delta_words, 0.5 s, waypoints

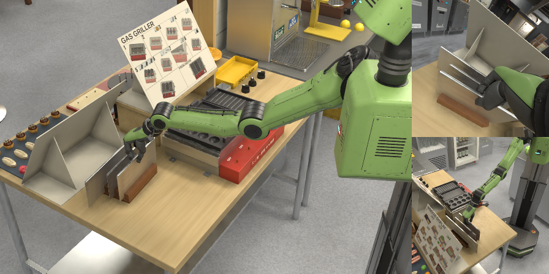R -229 1064 1301, 0 100 -2, -89 1 46, 0, tips 15 41 124, 24 53 125, 6 54 125, -10 42 56. Base. Camera 2008, 0 60 80, 100 0 0

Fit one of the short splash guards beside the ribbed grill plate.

R right 7 up 97 away 8 tipaway 1t503521491i497489495m500492496r500499500 B500500500
